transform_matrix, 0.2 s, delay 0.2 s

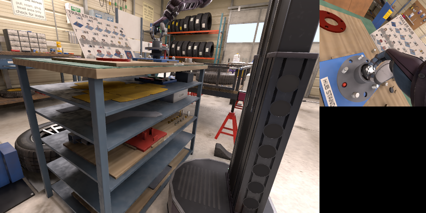R 437 -168 998, 1 0 -100, 96 26 1, 19, tips 9 24 104, 20 55 105, 6 56 105, -9 36 47, -18 35 43. Base. Camera 131 707 891, 28 -91 -30, -95 -31 5
matrix: -0.264 0.964 0.006 0.437 0.964 0.264 -0.001 -0.168 -0.002 0.006 -1.000 0.998; gripper: 0.019; thumb: 0.009 0.024 0.104; index: 0.020 0.055 0.105; middle: 0.006 0.056 0.105; ring: -0.009 0.036 0.047; little: -0.018 0.035 0.043
base: 0.000 0.000 0.000

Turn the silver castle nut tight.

matrix: -0.264 0.964 0.004 0.437 0.964 0.264 0.000 -0.165 -0.001 0.004 -1.000 0.999; gripper: 0.027; thumb: 0.008 0.019 0.104; index: 0.021 0.059 0.105; middle: 0.006 0.061 0.105; ring: -0.009 0.035 0.047
base: 0.000 0.000 0.001
